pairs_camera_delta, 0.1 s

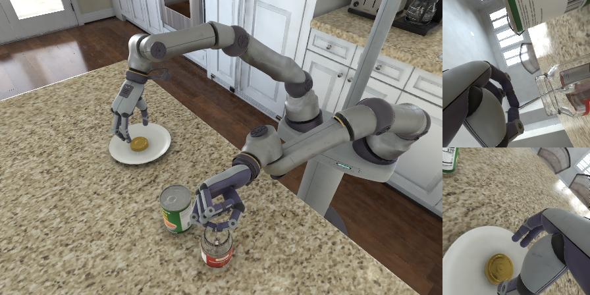R -269 -56 902, 0 72 70, -50 60 -62, 72, tips 16 7 137, 27 95 138, 6 96 138, -11 31 88. L -9 174 566, 3 85 -52, 98 9 19, 0, tips 17 -43 113, 23 -55 113, 6 -32 79, -11 -28 70. Camera 666, 1 -72 -70

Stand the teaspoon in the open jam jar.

R: position x=+0 y=+0 z=+0 grip=+1 thumb thumb_x=+0 thumb_y=+0 thumb_z=+0 index index_x=+0 index_y=+0 index_z=+0 middle middle_x=+0 middle_y=+0 middle_z=+0 ring ring_x=+0 ring_y=+0 ring_z=+0 | L: position x=+0 y=+13 z=+12 rotation rx=+0.1 ry=+0.0 rz=+0.0 thumb thumb_x=+1 thumb_y=-6 thumb_z=-4 index index_x=+0 index_y=+6 index_z=-4 middle middle_x=+0 middle_y=+0 middle_z=+0 ring ring_x=+0 ring_y=+0 ring_z=+0
